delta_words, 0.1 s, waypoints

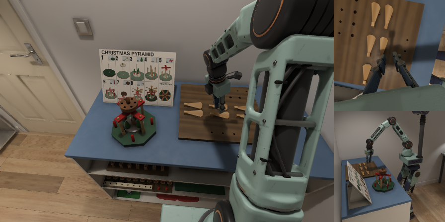R 250 551 519, 29 96 4, 34 -6 -94, 25. Base. Head 5 48. Camera 680, 0 74 67, 100 0 0

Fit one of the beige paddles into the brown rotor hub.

R right 100 down 30 away 20 tipaway 2 cw 19 tipright 2 B500500500 E500500
